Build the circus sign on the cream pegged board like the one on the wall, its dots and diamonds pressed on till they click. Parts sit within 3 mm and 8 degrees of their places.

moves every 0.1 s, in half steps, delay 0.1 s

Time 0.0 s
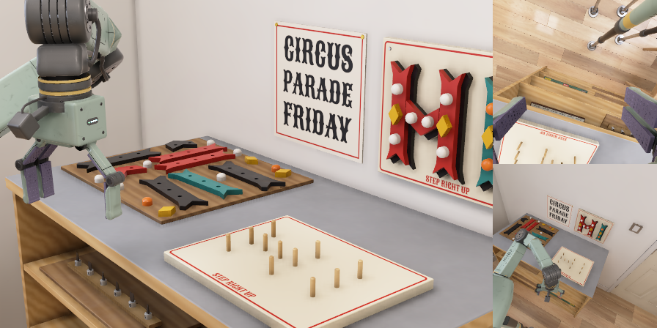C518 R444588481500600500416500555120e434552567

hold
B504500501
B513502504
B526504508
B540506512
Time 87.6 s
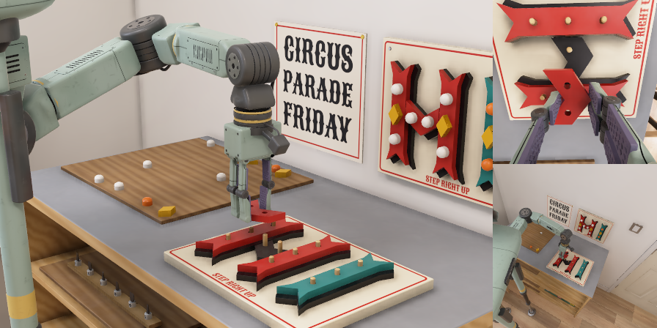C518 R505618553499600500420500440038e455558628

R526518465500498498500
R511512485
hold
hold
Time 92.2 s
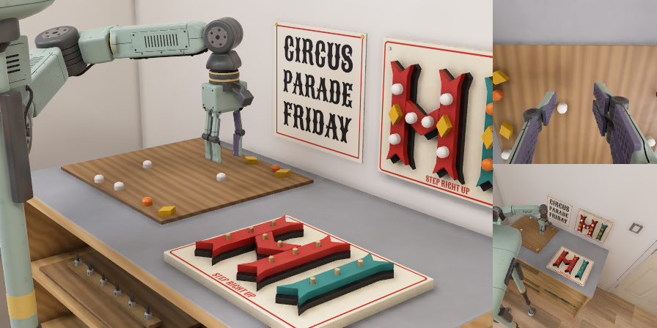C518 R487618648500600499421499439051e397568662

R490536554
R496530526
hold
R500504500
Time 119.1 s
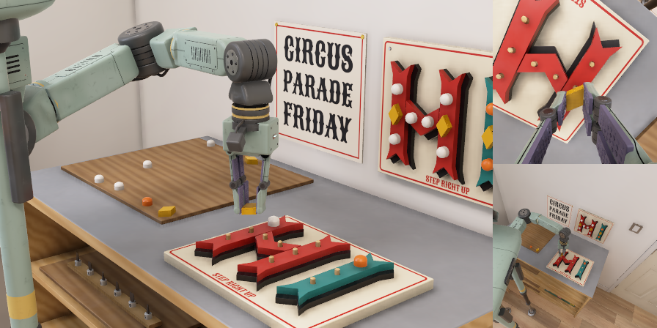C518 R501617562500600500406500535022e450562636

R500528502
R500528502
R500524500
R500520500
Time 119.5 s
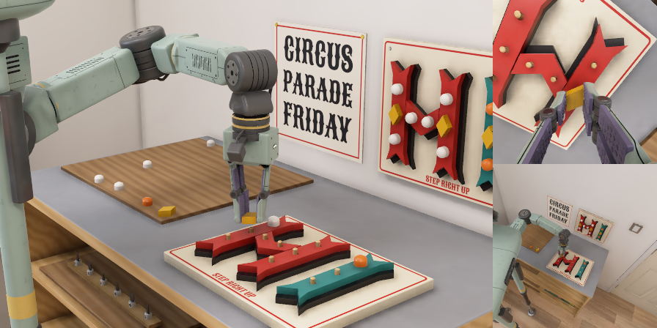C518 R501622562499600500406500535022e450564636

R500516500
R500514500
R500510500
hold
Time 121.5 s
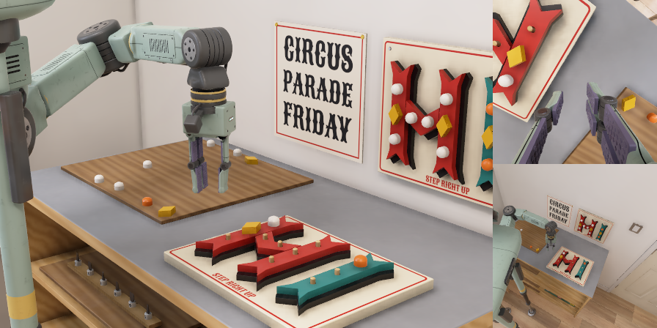C518 R479614587501600499407501536032e420563655

R425500588e390530539
R426500586500502502500
R426502586e375510518
R425502588e366496506
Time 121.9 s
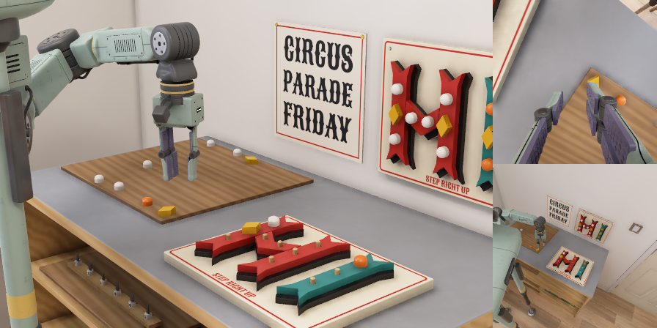C518 R464614605501600499407501536032e395569662

R426500586502502501500e370496497
R428500584e369490485
R426502586e373496476
R424506586e378514472
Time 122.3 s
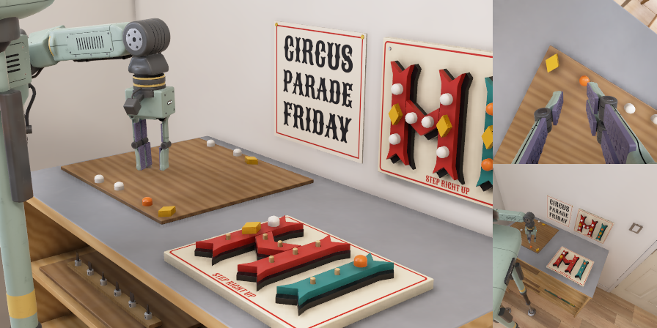C518 R451614620501600500407501537032e375568661

R426510586500502502500e384504463
R430518583e393504458
R431528581
R445538563
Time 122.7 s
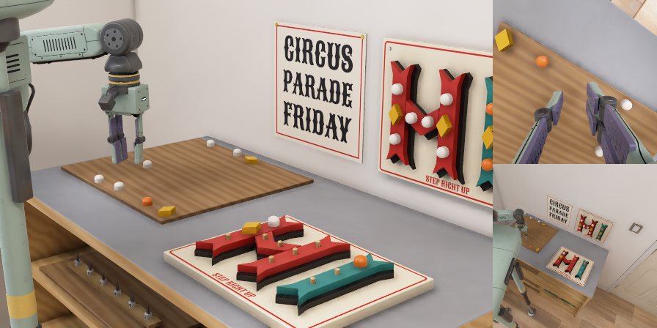C518 R434618639500600500408500538032e346571652

R468542539
R489532513
R499516502
hold
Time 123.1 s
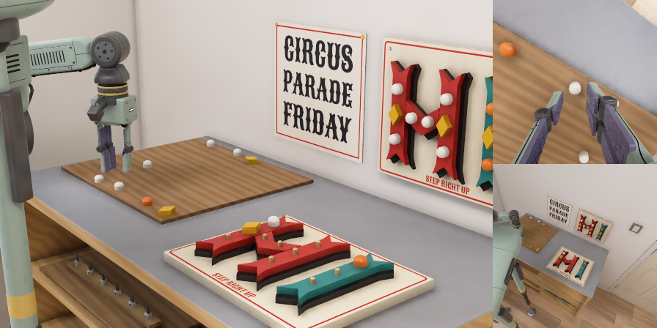C518 R430624644500600500408500538032e341576650

hold
R500500500
R500506500
R500516500
R500528498
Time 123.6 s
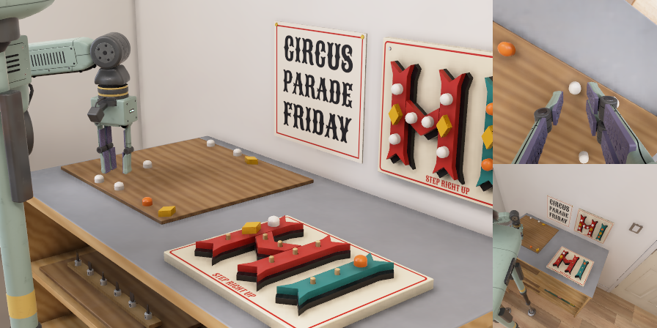C518 R430625644500600500408500538032e341577650

R500538500
R500538500
R500530500
R500518500
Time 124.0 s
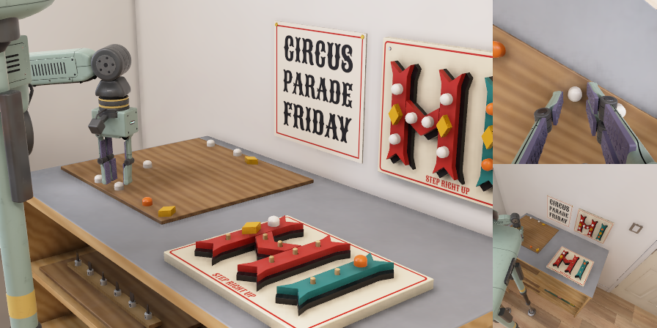C518 R430632644500600500408500538032e340580650

R500508500
hold
hold
hold
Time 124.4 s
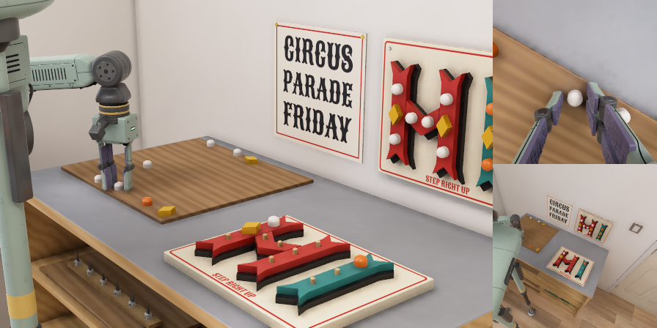C518 R430634644500600500408500538032e340581650

R500500500500500500478
hold
hold
hold
hold
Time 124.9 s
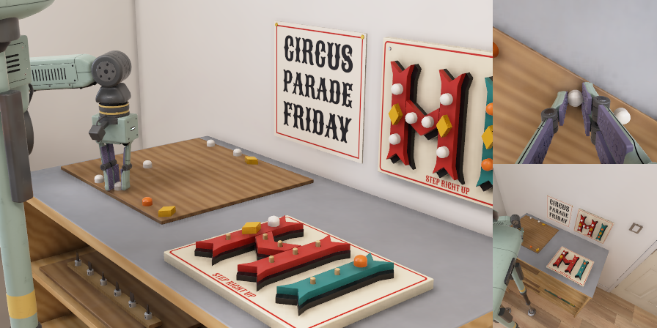C518 R430634644500600500408500538019e340581650

hold
hold
hold
R500490500
R500472500
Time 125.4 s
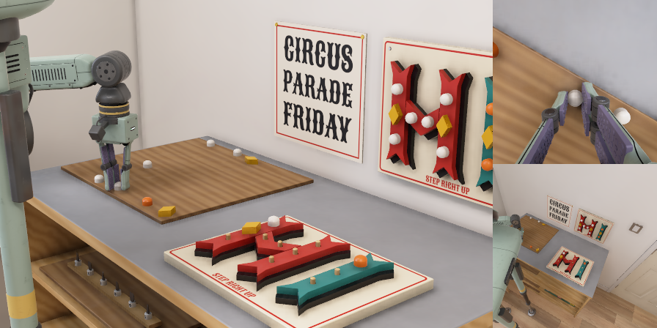C518 R430634644500600500408500538019e340581650

R505450495
R511430485
R524424465
R539432441
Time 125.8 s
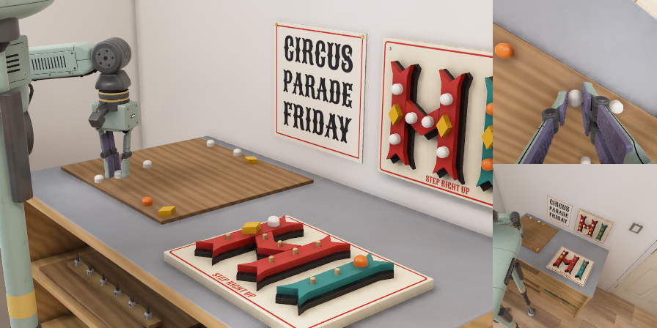C518 R431622642500600500408500538019e344573651

R553454423
R561474413
R564490408
R565496404
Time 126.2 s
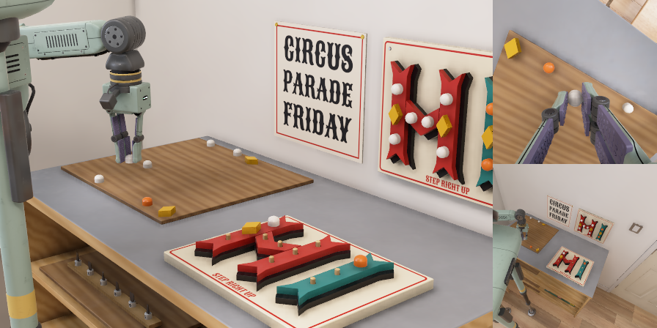C518 R442614626499600501408499538019e361563657

R563500404
R564502406
R566502406e625478505
R564502406e630496501
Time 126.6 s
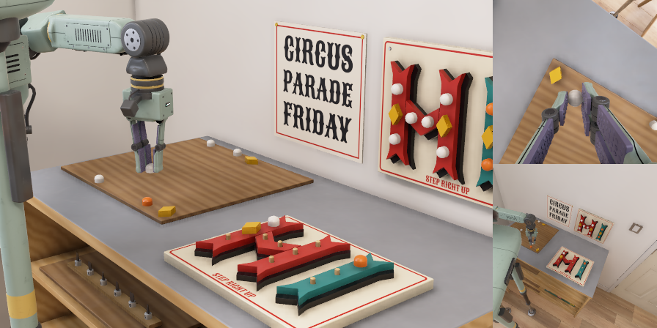C518 R455613607499600501408499538019e385555658

R565500404498502499500e635498490
R566500408e636512483
R566500406e635508471
R564502406500500498500e626500459
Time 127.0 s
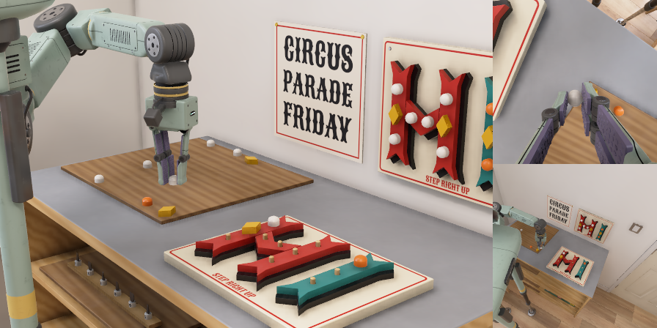C518 R469613587499600500408499539019e414556655

R564502406e624512451
R564502406e618518444
R564504408
R561504413
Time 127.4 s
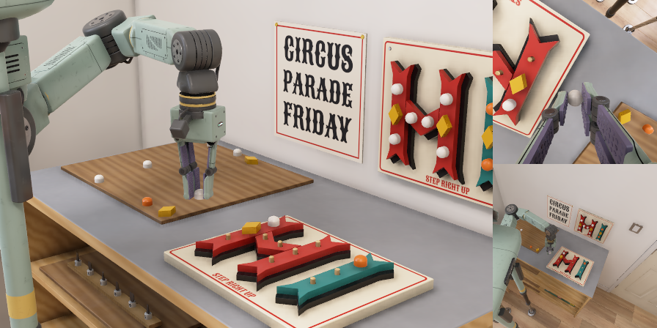C518 R482614568499600500408499539019e438557644

R552508426
R535514450
R519514475
R506508492
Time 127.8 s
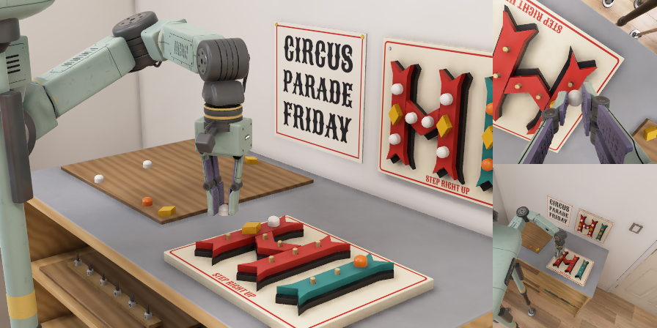C518 R491616554500600500408499539019e449557634

hold
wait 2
R500500500
R500506500
R500516500
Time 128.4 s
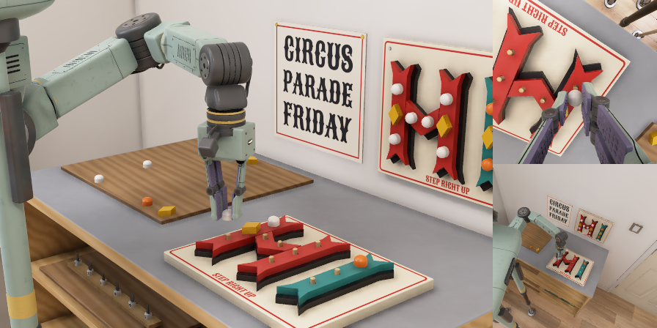C518 R491617554500600500408500539019e449557634

R500526500
R500530500
R500528500
R498522500
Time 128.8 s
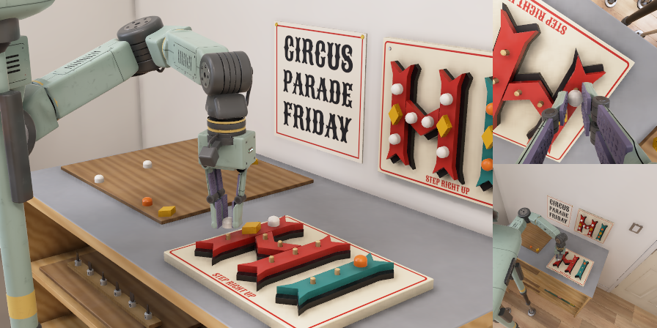C518 R491622554500600500408500539019e450560634

R500516500
R500514500
R500512500
hold
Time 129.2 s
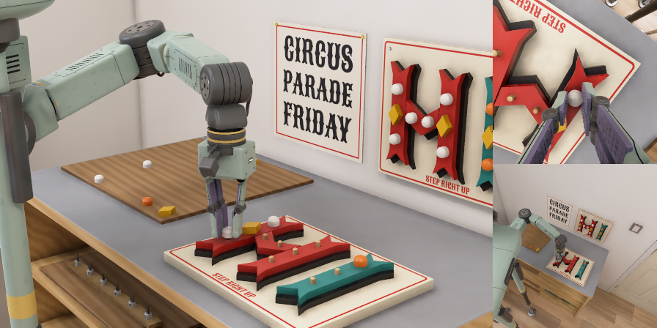C518 R491625554500600500408500539019e450561635

R500502500
hold
hold
R500502500500500500513
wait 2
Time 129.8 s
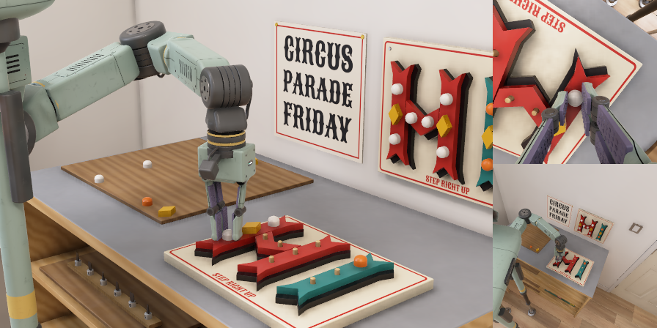C518 R491626554500600500408500539021e450561635

hold
hold
hold
R500488500
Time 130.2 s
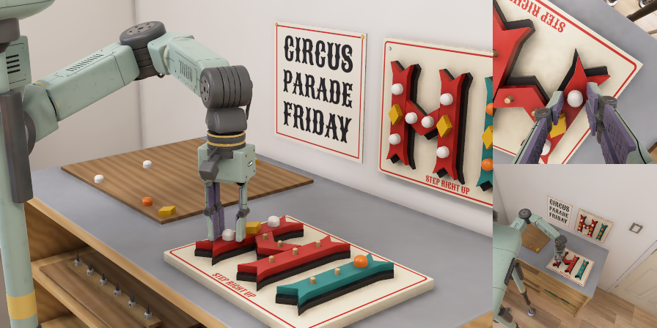C518 R491626554500600500408500539032e450561635

R500470500
R494456510
R482452527
R463458552
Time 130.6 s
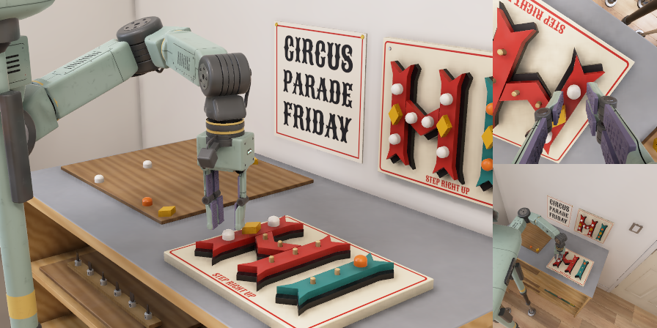C518 R490618556500600500408500539032e447558636

R446472575
R435486590
R431494597
R429498598
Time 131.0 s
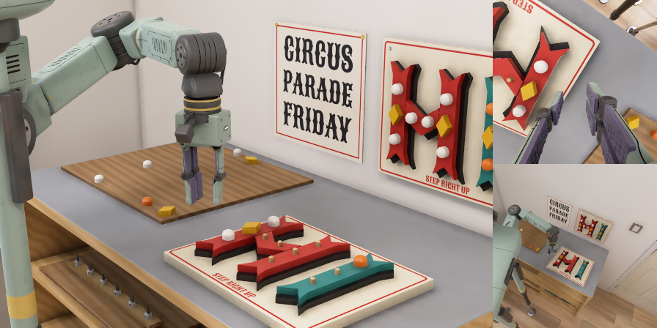C518 R478614573501600500408501539032e429558650

R431500595
R429500598
R431500595
R431502595
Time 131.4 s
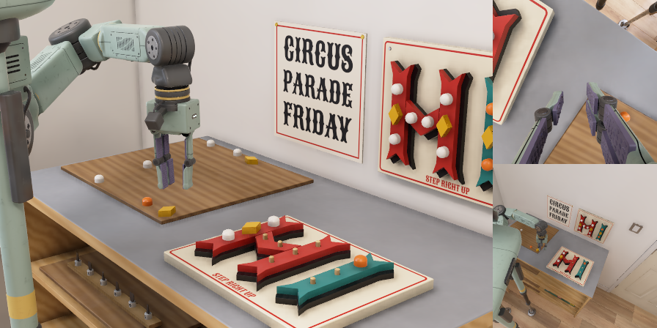C518 R465614590501600500408501539032e410563658

R431502597
R431502597e356514502
R431500597e355500486
R431500595e355488472
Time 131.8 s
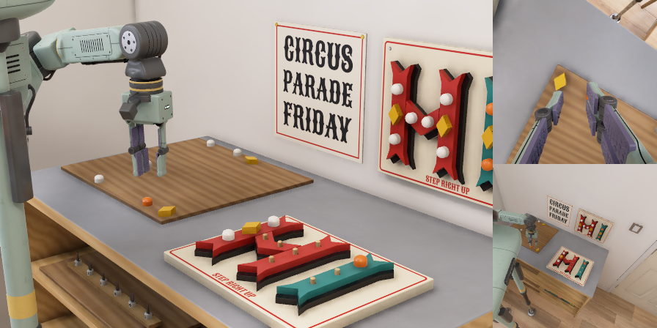C518 R449614613501600499408501539032e374569661

R431500597e365496463
R429502598e373488451
R431502595e389502451
R431504595502498501500e403498448
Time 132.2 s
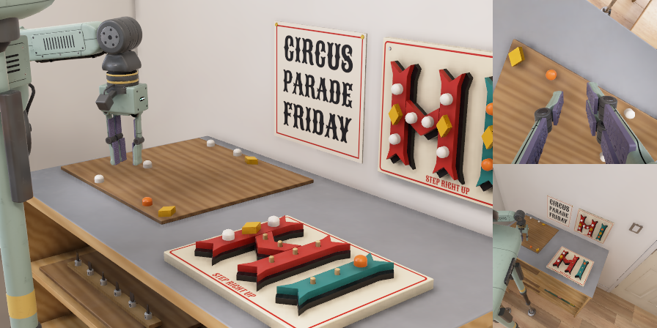C518 R435614632501600499408501539032e347569652

R433508597e413498447
R433516597e429512454
R435528590e446530464
R450538572
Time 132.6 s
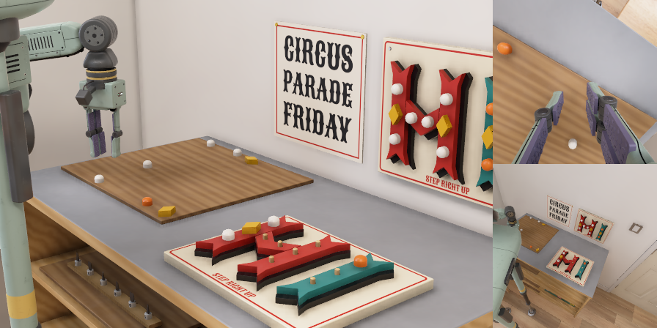C518 R421617651500600500408500538032e332572643

R470544544
R490534517
R497518505
hold
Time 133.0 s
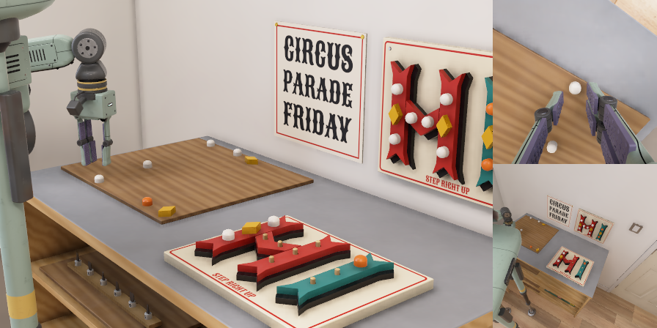C518 R417624657500600500408500538032e329576641

R500500500500500500500
hold
R502506500
R502516500
R500528500
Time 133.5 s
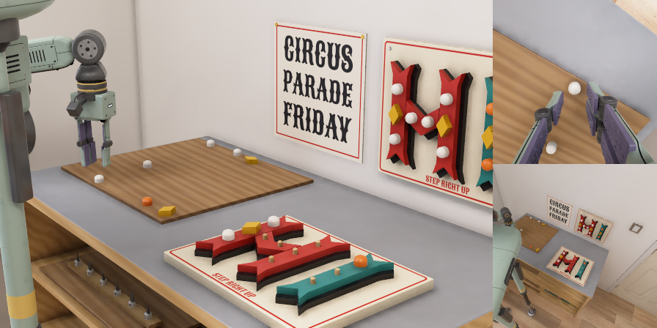C518 R417625657500600500408500538032e329577641

R500536500
R500538500
R500530498
R500518498
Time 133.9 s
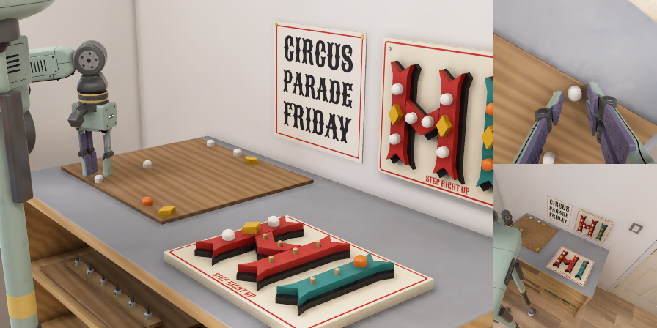C518 R417632657500600500408500538032e328581641

R500508500
hold
hold
hold
